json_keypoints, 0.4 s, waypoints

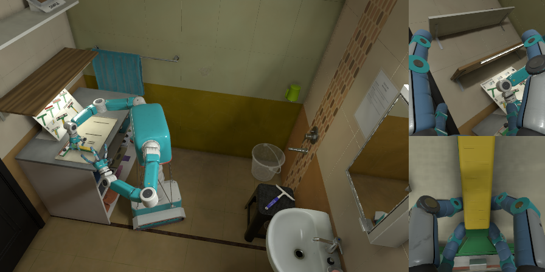R 550 -146 21, -2 6 -100, 96 29 0, 38, tips 0 -25 121, 25 0 122, 0 26 122, -25 0 121. L 366 231 332, 32 -79 52, -95 -26 18, 126, tips 0 73 123, 73 0 123, 0 -73 123, -73 0 123. Base. Camera 106 1469 1541, -25 -69 -68, -96 28 7
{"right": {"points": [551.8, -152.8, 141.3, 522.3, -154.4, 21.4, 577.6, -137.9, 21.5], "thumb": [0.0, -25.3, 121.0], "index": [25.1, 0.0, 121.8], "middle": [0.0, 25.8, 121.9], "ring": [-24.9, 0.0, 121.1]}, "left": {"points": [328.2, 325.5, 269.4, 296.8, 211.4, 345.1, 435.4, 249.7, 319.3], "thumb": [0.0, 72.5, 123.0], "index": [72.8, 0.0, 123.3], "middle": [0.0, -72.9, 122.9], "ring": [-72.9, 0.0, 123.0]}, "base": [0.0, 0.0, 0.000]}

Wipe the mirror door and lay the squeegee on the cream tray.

{"right": {"points": [551.2, -153.0, 142.2, 528.9, -152.6, 22.3, 570.4, -140.2, 22.4], "thumb": [0.0, 1.8, 105.1], "index": [-15.9, -8.0, 87.8], "middle": [2.0, -8.2, 99.9], "ring": [11.0, -10.0, 97.2]}, "left": {"points": [328.4, 324.4, 269.5, 296.9, 210.4, 345.4, 435.5, 249.0, 320.2], "index": [73.1, 0.0, 122.8], "ring": [-72.8, 0.0, 123.0]}, "base": [0.3, 0.0, 0.000]}
